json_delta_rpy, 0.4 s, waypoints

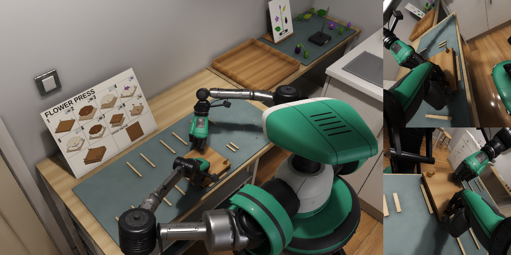R 504 -59 47, 0 0 -100, -63 77 0, 8, tips 17 30 106, 18 63 108, 6 44 74, -10 40 66, -22 39 60. L 377 70 47, -1 1 -100, -35 94 1, 7, tips 17 -31 106, 18 -63 107, 6 -43 74, -10 -40 66, -22 -39 60. Base. Camera -199 653 1173, 51 -48 -71, -68 -73 0

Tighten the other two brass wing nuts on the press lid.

{"right": {"position": {"x": 0.0, "y": 0.1, "z": -0.2}, "rotation": {"roll": 0.3, "pitch": 0.5, "yaw": -3.6}, "grip": 0.00, "thumb": {"thumb_x": 6.0, "thumb_y": 3.0, "thumb_z": 0.0}, "index": {"index_x": 0.0, "index_y": -4.0, "index_z": -2.0}, "middle": {"middle_x": -0.1, "middle_y": 0.1, "middle_z": -0.3}, "ring": {"ring_x": 0.0, "ring_y": 0.0, "ring_z": 0.1}, "little": {"little_x": 0.2, "little_y": 0.0, "little_z": 0.1}}, "left": {"position": {"x": 0.0, "y": 0.1, "z": 0.1}, "rotation": {"roll": -0.1, "pitch": 0.0, "yaw": -0.4}, "grip": 0.00, "thumb": {"thumb_x": -3.1, "thumb_y": -3.8, "thumb_z": -1.8}, "index": {"index_x": 2.0, "index_y": 8.0, "index_z": -4.0}, "middle": {"middle_x": 0.1, "middle_y": -0.1, "middle_z": 0.0}, "ring": {"ring_x": 0.0, "ring_y": 0.0, "ring_z": 0.1}, "little": {"little_x": 0.2, "little_y": 0.0, "little_z": 0.1}}}
